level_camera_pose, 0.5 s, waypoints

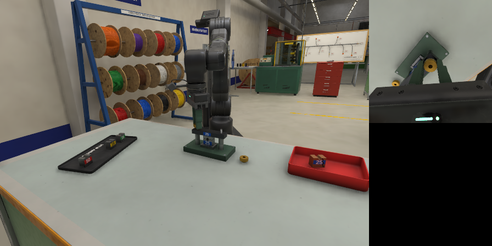R 36 236 721, 0 100 1, -23 -1 97, 27. Base. Camera 1257, -1 30 95, 100 5 0
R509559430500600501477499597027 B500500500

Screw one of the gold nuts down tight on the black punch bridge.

R509559430500600500576500565000
